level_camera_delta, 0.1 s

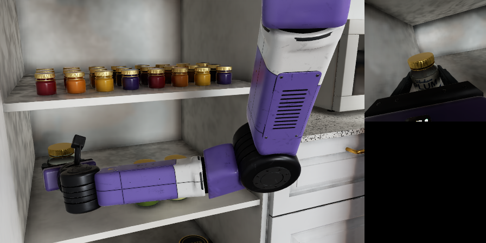R -311 315 789, -47 17 87, 88 0 48, 71. Camera 412, 0 25 97, 100 1 0

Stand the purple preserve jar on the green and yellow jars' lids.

R536482480501501501490
